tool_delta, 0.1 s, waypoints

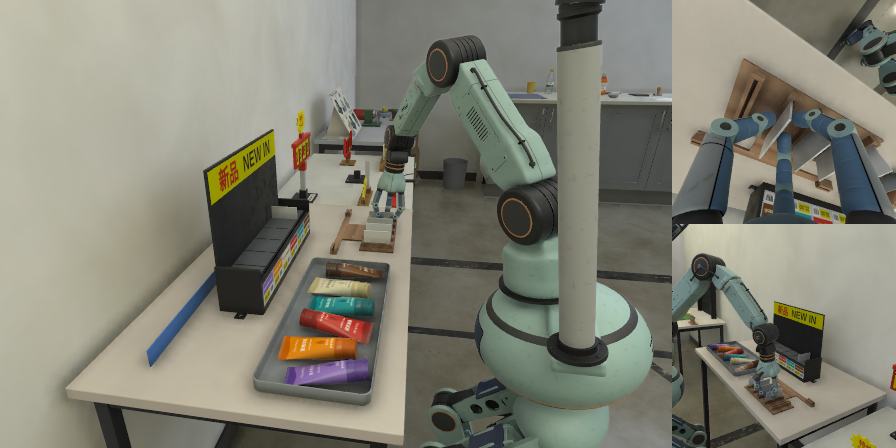R 159 518 1294, -11 99 2, -17 1 -98, 22, tips 0 -19 147, 16 10 146, -16 10 147. Base. Camera 567, 0 39 92, 100 1 0

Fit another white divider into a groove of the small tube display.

R500500500500500500490t500505500i497497500m505497500 B500500500
